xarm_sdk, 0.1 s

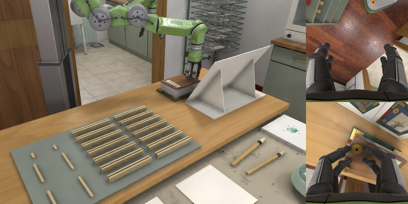R 644 -147 82, 0 0 -100, -48 -88 0, 31, tips 18 -23 147, 18 24 146, -18 23 147, -18 -23 146. L 438 354 168, 0 -1 -100, -94 33 0, 126, tips 19 74 147, 18 -74 147, -18 -74 147, -18 74 147. Base. Camera 352 -1447 651, 5 87 -49, 100 -5 2
right.set_servo_cartesian([643.8, -147.4, 82.2, 180.0, -0.2, -28.8])
right.set_gripper_position(210)
right.move_thumb(18.4, -23.3, 147.0)
right.move_index(18.4, 23.8, 146.1)
right.move_middle(-18.4, 22.9, 146.6)
right.move_ring(-18.4, -22.8, 146.3)
left.set_servo_cartesian([438.0, 354.3, 168.4, 180.0, -0.3, -109.5])
left.set_gripper_position(850)
left.move_thumb(18.8, 74.3, 147.0)
left.move_index(18.4, -74.2, 146.7)
left.move_middle(-18.4, -73.8, 146.8)
left.move_ring(-18.4, 73.7, 146.5)
base.move(0.0, 0.0, 0.0)

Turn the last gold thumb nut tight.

right.set_servo_cartesian([642.0, -151.1, 83.4, 179.9, -0.1, -16.8])
right.set_gripper_position(215)
right.move_thumb(18.4, -24.3, 146.0)
right.move_index(18.4, 24.5, 146.2)
right.move_middle(-18.4, 23.9, 146.6)
right.move_ring(-18.4, -23.3, 146.4)
left.set_servo_cartesian([438.0, 354.3, 168.3, 180.0, -0.2, -109.5])
left.move_thumb(18.8, 73.6, 146.5)
left.move_index(18.4, -74.1, 146.7)
left.move_middle(-18.4, -73.0, 146.9)
left.move_ring(-18.4, 73.5, 146.4)
base.move(0.1, 0.1, 0.0)
